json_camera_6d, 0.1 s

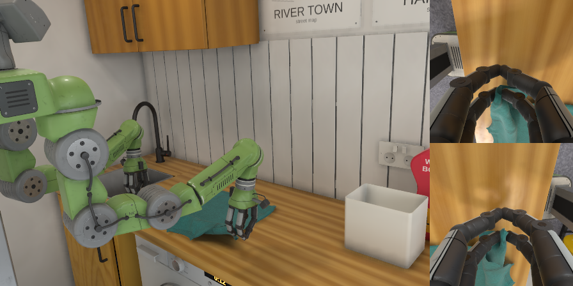R 80 275 1193, -6 97 25, -69 14 -71, 0, tips 18 -4 147, 18 6 148, -18 11 147, -18 -6 148. L -309 203 1559, 7 99 13, 70 -14 70, 0, tips 18 3 147, 18 -6 149, -18 -7 149, -18 6 146. Base. Camera 1567, -8 -96 -27
{"right": {"position": [0.080, 0.275, 1.193], "rotation": [0.723, 0.218, -0.656, -0.688, 0.140, -0.712], "gripper": 0.000, "thumb": [0.018, -0.004, 0.147], "index": [0.018, 0.006, 0.148], "middle": [-0.018, 0.011, 0.147], "ring": [-0.018, -0.006, 0.148]}, "left": {"position": [-0.309, 0.203, 1.559], "rotation": [-0.714, -0.045, 0.699, 0.697, -0.139, 0.703], "gripper": 0.000, "thumb": [0.018, 0.003, 0.147], "index": [0.018, -0.006, 0.149], "middle": [-0.018, -0.007, 0.149], "ring": [-0.018, 0.006, 0.146]}, "base": [0.000, 0.000, 0.000]}

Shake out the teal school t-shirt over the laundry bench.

{"right": {"position": [0.084, 0.273, 1.197], "rotation": [0.723, 0.219, -0.656, -0.688, 0.143, -0.711], "gripper": 0.000, "thumb": [0.018, 0.023, 0.130], "index": [0.018, -0.033, 0.121], "middle": [-0.018, -0.027, 0.123], "ring": [-0.018, 0.033, 0.121]}, "left": {"position": [-0.305, 0.201, 1.563], "rotation": [-0.714, -0.045, 0.699, 0.697, -0.142, 0.703], "gripper": 0.000, "thumb": [0.018, -0.024, 0.131], "index": [0.018, 0.034, 0.121], "middle": [-0.018, 0.032, 0.121], "ring": [-0.018, -0.028, 0.123]}, "base": [-0.006, 0.000, 0.000]}
